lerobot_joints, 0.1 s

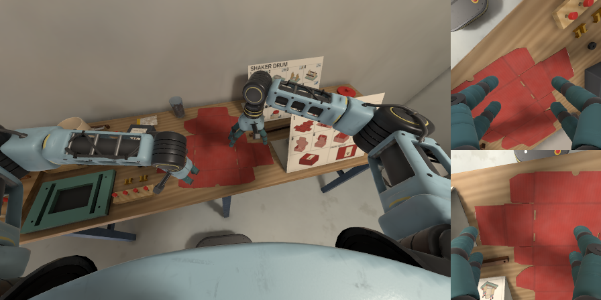R joints 77 36 -82 98 80 -93 -29, 475 -124 187, -1 0 -100, 0 100 0, 112, tips 19 -66 131, 19 66 131, -19 66 131, -19 -66 131. L joints 86 42 -101 134 63 -93 -28, 370 131 176, 28 16 -95, 49 83 28, 63, tips 19 39 131, 19 -41 132, -19 -41 132, -19 41 131. Torso joints 812. Base. Head -5 56. Camera 125 -6 650, 55 -5 -83, -9 -100 0
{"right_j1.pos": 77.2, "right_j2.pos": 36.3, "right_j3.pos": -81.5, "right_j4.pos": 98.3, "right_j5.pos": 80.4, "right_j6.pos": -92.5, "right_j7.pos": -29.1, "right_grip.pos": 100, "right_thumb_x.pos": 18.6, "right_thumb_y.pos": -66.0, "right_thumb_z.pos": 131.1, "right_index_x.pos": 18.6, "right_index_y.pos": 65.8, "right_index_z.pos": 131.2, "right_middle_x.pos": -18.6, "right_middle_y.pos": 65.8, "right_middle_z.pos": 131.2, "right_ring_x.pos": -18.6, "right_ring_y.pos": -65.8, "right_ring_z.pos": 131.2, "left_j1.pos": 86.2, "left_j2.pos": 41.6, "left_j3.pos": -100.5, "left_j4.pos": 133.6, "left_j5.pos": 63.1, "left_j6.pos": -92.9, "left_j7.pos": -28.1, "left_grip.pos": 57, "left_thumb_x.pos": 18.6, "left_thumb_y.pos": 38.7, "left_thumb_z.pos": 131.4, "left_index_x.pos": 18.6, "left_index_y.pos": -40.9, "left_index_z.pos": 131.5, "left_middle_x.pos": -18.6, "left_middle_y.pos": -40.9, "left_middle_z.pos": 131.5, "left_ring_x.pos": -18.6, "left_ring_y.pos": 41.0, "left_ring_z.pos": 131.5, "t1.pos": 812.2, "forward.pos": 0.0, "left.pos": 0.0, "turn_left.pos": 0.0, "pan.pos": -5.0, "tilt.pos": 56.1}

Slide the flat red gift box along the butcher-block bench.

{"right_j1.pos": 76.1, "right_j2.pos": 22.6, "right_j3.pos": -83.9, "right_j4.pos": 81.6, "right_j5.pos": 77.2, "right_j6.pos": -88.6, "right_j7.pos": -31.6, "right_grip.pos": 100, "right_thumb_x.pos": 18.6, "right_thumb_y.pos": -65.8, "right_thumb_z.pos": 131.2, "right_index_x.pos": 18.6, "right_index_y.pos": 65.7, "right_index_z.pos": 131.2, "right_middle_x.pos": -18.6, "right_middle_y.pos": 65.7, "right_middle_z.pos": 131.2, "right_ring_x.pos": -18.6, "right_ring_y.pos": -65.7, "right_ring_z.pos": 131.2, "left_j1.pos": 84.7, "left_j2.pos": 35.4, "left_j3.pos": -110.1, "left_j4.pos": 138.6, "left_j5.pos": 47.8, "left_j6.pos": -95.0, "left_j7.pos": -30.3, "left_grip.pos": 39, "left_thumb_x.pos": 18.6, "left_thumb_y.pos": 27.7, "left_thumb_z.pos": 131.4, "left_index_x.pos": 18.6, "left_index_y.pos": -29.9, "left_index_z.pos": 131.5, "left_middle_x.pos": -18.6, "left_middle_y.pos": -29.9, "left_middle_z.pos": 131.5, "left_ring_x.pos": -18.6, "left_ring_y.pos": 30.0, "left_ring_z.pos": 131.5, "t1.pos": 812.1, "forward.pos": 0.0, "left.pos": 0.1, "turn_left.pos": 0.0, "pan.pos": -5.0, "tilt.pos": 56.0}
